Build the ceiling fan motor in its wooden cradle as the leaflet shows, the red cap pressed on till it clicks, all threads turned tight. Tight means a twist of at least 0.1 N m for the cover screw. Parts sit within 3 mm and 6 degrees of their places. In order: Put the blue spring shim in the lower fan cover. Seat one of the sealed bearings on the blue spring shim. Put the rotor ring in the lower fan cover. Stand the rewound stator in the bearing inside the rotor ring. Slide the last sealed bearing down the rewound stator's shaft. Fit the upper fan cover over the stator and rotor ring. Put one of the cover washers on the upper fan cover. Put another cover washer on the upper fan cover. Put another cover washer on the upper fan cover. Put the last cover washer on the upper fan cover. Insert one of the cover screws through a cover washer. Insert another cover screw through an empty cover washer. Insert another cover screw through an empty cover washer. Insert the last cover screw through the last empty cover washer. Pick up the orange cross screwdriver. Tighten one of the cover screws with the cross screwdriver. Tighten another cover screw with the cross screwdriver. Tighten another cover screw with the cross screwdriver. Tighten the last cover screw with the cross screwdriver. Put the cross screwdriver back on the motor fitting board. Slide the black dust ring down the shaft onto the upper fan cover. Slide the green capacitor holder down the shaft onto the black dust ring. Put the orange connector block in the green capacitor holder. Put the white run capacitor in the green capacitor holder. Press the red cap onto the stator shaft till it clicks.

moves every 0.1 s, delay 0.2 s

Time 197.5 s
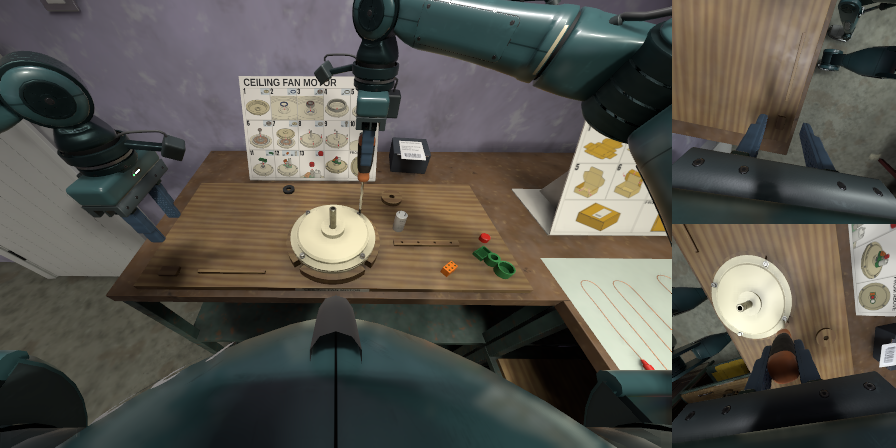C548 R514563352501600499521501598029e575516310 L424575317501600500500500400046e371519264 E500548

R499507502500560500500e501496498
R499507501500560500500e501495498
R500507501500560500500e502495498
R500507501500560500500e502495498
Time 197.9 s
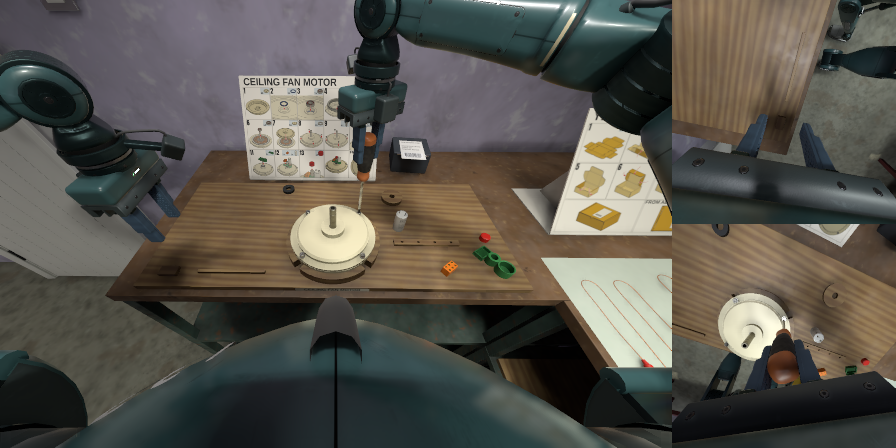C548 R514563352500600499589501546029e575513309 L424575317501600500500500400046e371518264 E500548

R500507502499560500500e500495498
R500507501499560500500e500494498
R499507501499560500500e500494498
R499507501500560500500e499494498
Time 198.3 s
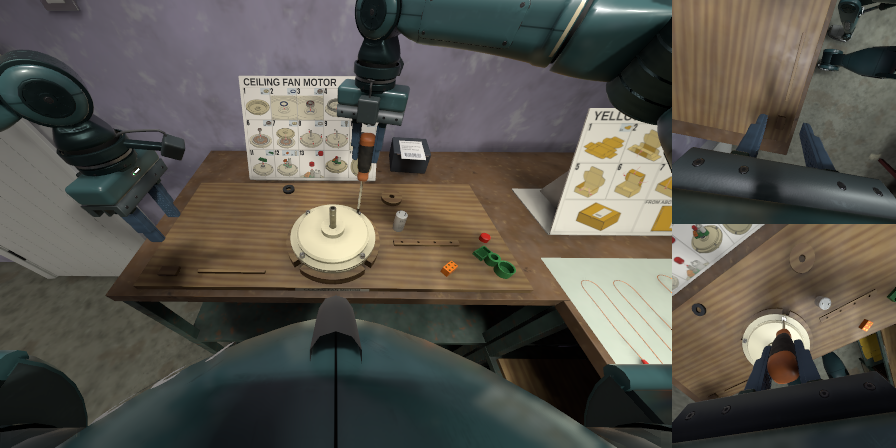C548 R514563352499600499592501461029e575510308 L424575317501600500500500400046e371518264 E500548

R499507501499560500500e498493497
R500507501499560500500e498493497
R500506500499556500500e498493497
R499501500500535500500
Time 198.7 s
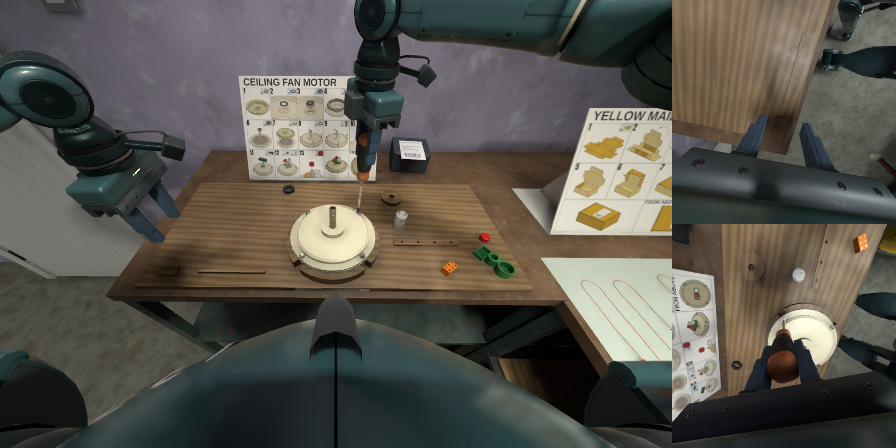C548 R514563353499600500528501404029e574506306 L424575317501600500500500400046e371518264 E500548

R499496500500509500500
R499495500500479501500
R500496500500454501500
R501499500500443500500e503508503
